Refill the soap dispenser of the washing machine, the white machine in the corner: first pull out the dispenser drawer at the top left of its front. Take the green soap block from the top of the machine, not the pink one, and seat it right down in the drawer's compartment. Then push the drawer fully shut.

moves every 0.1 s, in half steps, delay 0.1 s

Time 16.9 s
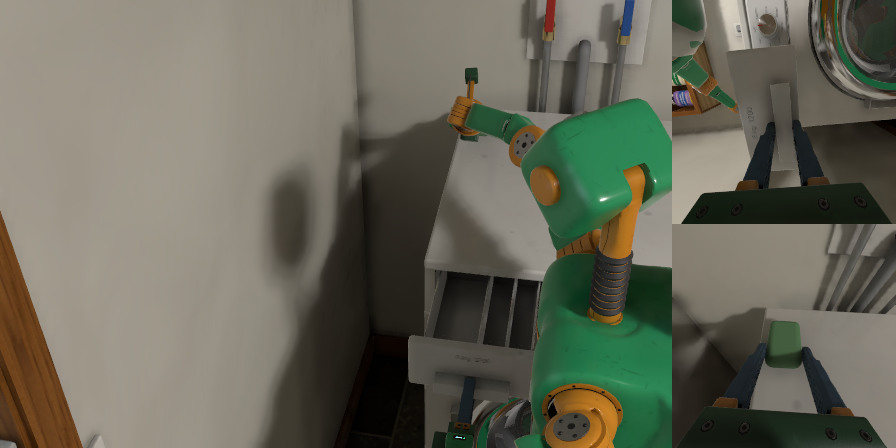C536 R559735649522558578596501473051e572696558 L537769497522502598499600498024e511731405

R482468404489500502500e537434472
R483480392486500502500e532440469
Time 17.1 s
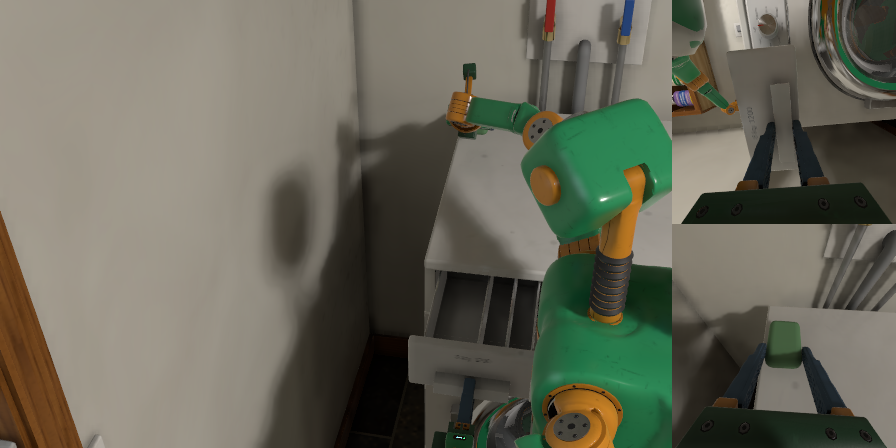C536 R557731643522559578596501473051e576689556 L537769497522502598499600498024e511731405

R484484391486500502500e526450470
R484486391486500502500
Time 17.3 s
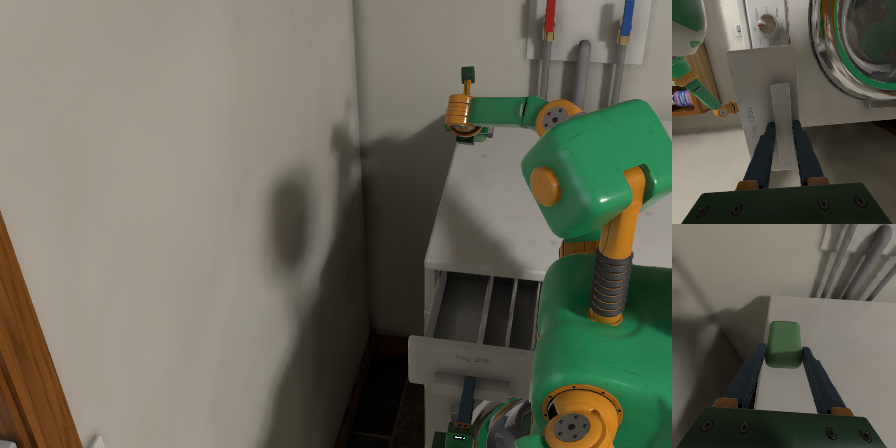C536 R555728629521563575596501473051e580682553 L537769497522502598499600498024e511732405

R484488391483500503500e522474479
R483490392483500503500e523490489
